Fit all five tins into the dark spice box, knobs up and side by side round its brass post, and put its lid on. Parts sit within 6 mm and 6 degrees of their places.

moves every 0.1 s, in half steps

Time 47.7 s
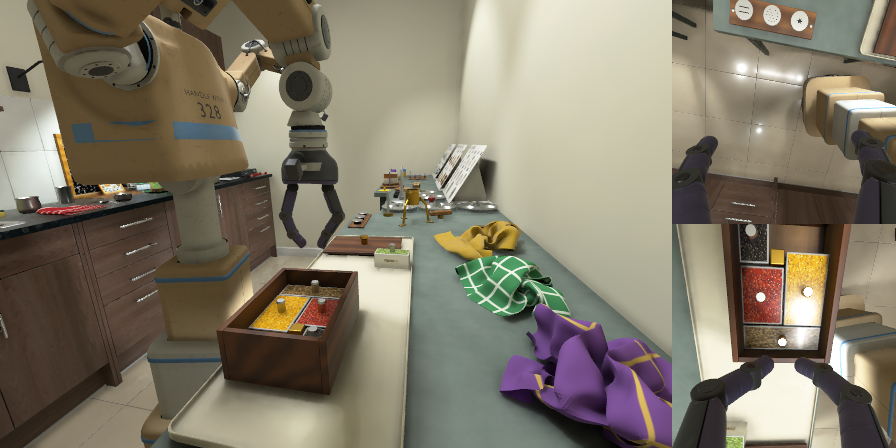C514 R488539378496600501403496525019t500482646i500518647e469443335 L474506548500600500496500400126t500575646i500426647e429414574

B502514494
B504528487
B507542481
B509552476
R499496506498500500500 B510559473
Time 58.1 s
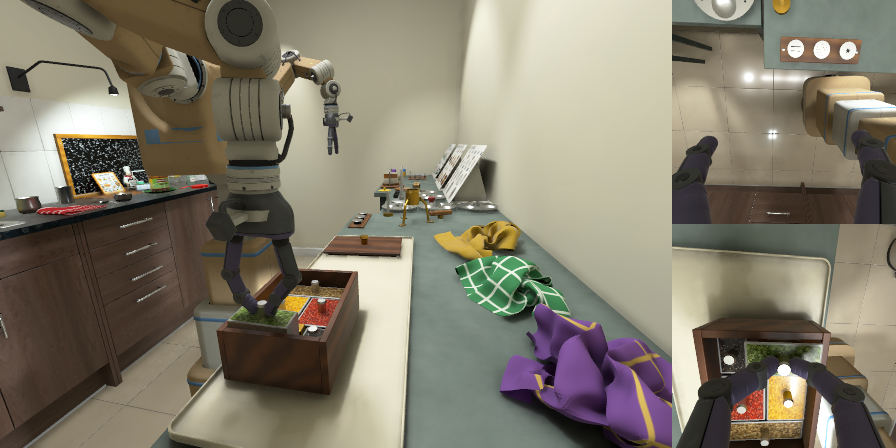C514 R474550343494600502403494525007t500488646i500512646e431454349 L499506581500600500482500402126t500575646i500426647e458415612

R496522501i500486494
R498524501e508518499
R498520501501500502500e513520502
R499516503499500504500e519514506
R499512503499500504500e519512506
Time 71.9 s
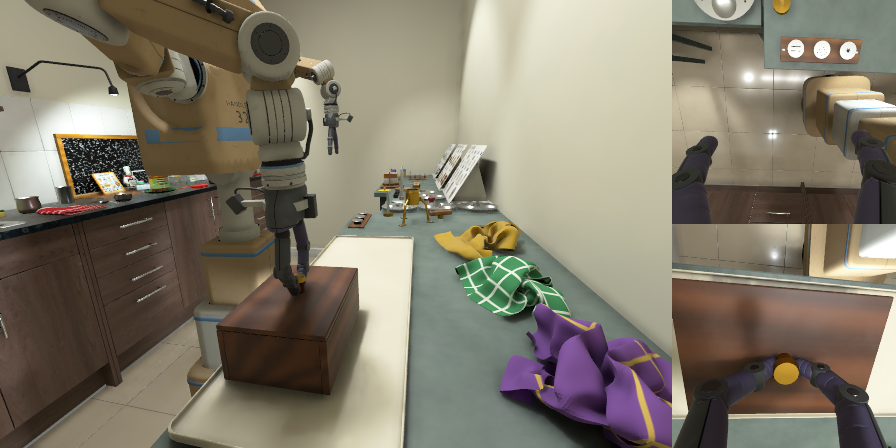C514 R483550360502600508522492597011t500487644i500514646e434456350 L499506581500600500482500402126t500575646i500426647e458415613

hold
Rt500521490i500463477
R498498501t500510496i500480491
Rt500499500i500500501
Rt500498500i500502500
Rt500496500i500504500
Rt500491500i500509499
Rt500490501i500510500
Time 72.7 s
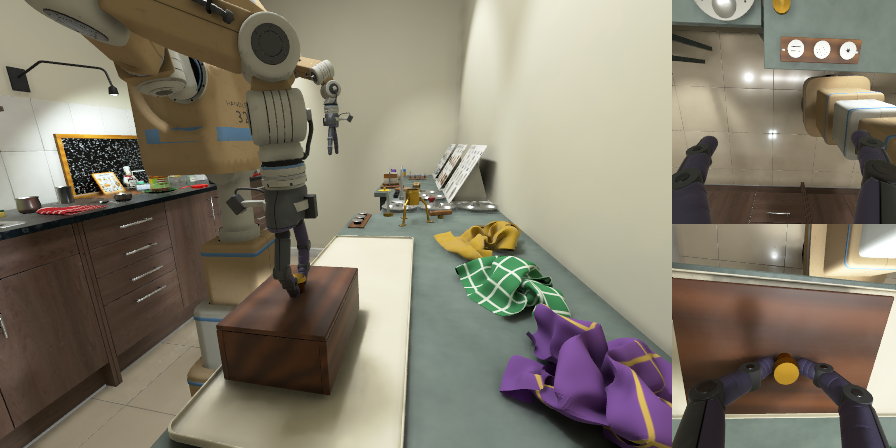C514 R483550360502600508522492597021t500481645i500519646e434456350 L499506581500600500482500402126t500575646i500426647e458415613

Ri500507500
Rt500494501i500502500
R498490501t500483501i500510500
R496478501t500482500i500510500
R497458503t500489500
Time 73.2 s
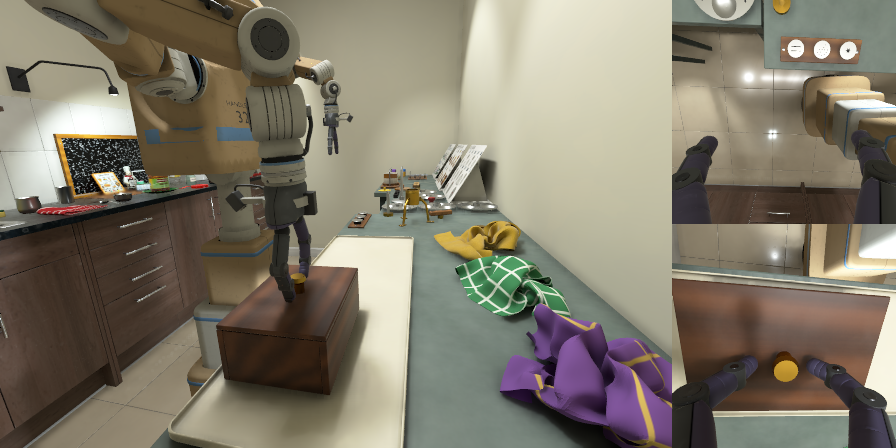C514 R483548360502600508522492597053t500462646i500532646e433455350 L499506581500600500482500402126t500575646i500426647e458415613

R497438505t500499500
R495422516t500504500
R489408531e487464500
R482414553e491458503
R476430573e496456506
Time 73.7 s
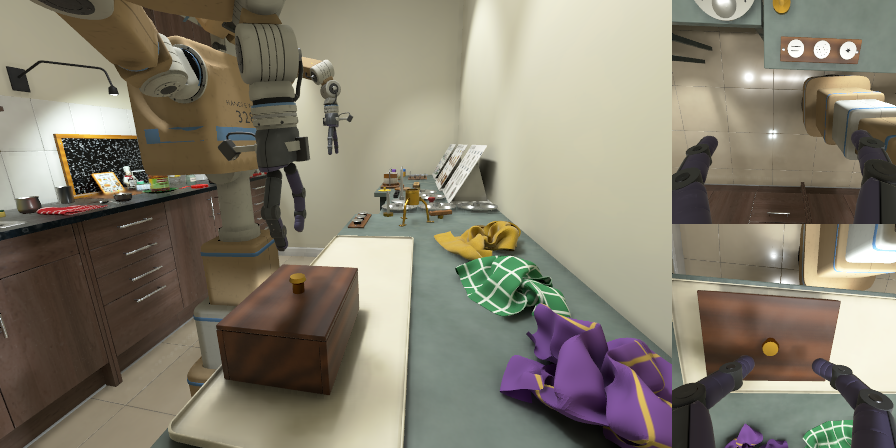C514 R481529365503600508522492597056t500463646i500535646e429448349 L499506581500600500482500402126t500575646i500426647e458414613

R475450582e502466506
R477466575e508476506
R481478561e511478507
R484486547e511478507
R489490529e508484506
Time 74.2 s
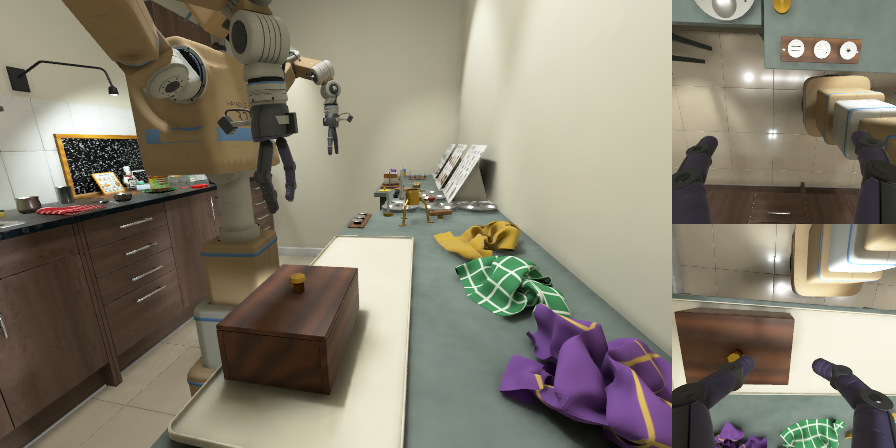C514 R476521382503600507522492597056t500463646i500536646e430441351 L499506581500600500482500402126t500575646i500426647e458415612

R492494515e503494501
Re503498501
R498498501
hold
hold
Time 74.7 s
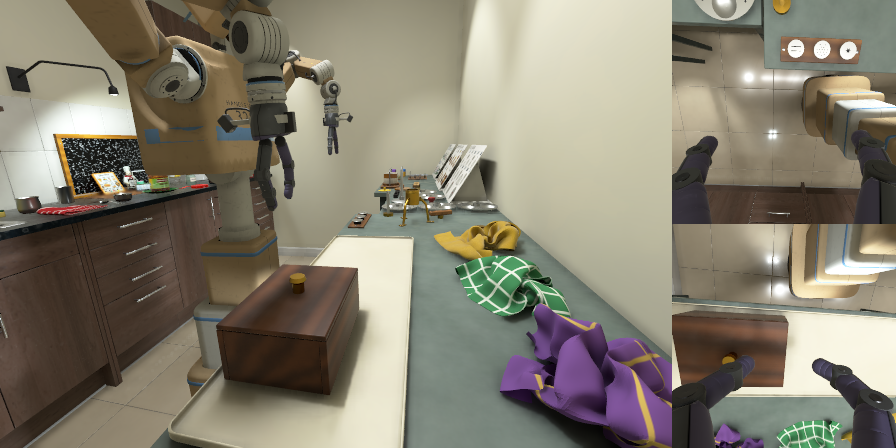C514 R475521384502600508522492597056t500463646i500536646e430440351 L499506581500600500482500402126t500575646i500426647e458414613

hold
hold
hold
hold
hold
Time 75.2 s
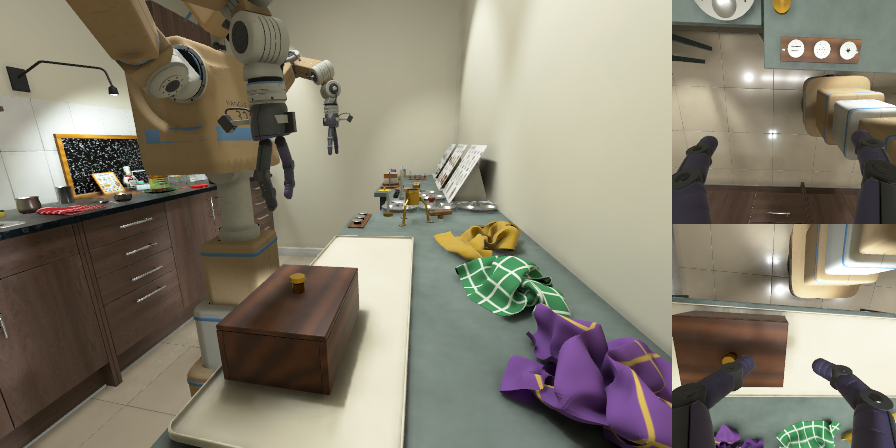C514 R475521384502600508522492597056t500463646i500536646e430440351 L499506581500600500482500402126t500575646i500426647e458415613

hold
hold
hold
hold
hold
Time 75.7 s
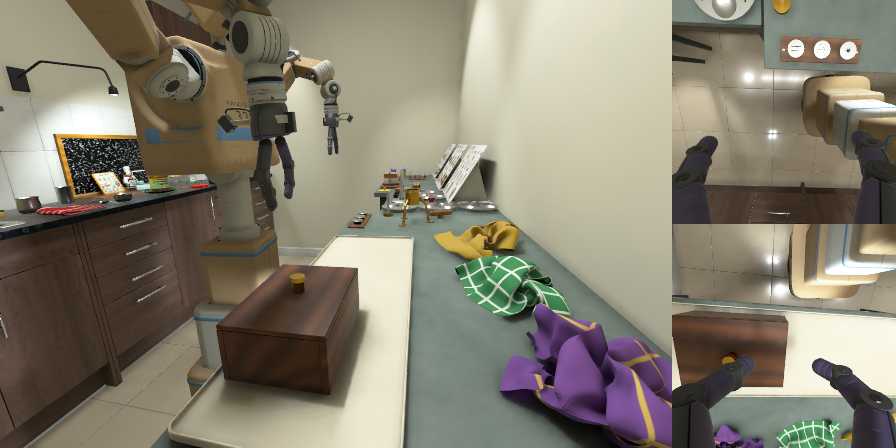C514 R475521384502600508522492597056t500463646i500536646e430440351 L499506581500600500482500402126t500575646i500426647e458415613

done
